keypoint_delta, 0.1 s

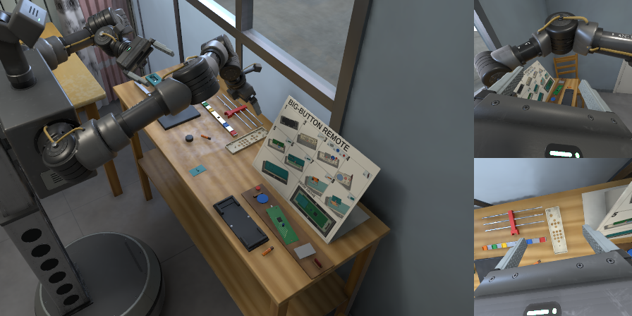R 39 939 1212, 32 92 23, 60 0 -80, 110. L -237 689 1063, 80 7 -60, -57 40 -72, 110. Base. Camera 1133, 0 71 70, 100 0 0

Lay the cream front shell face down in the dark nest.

R500504500 L500500500 B500500500
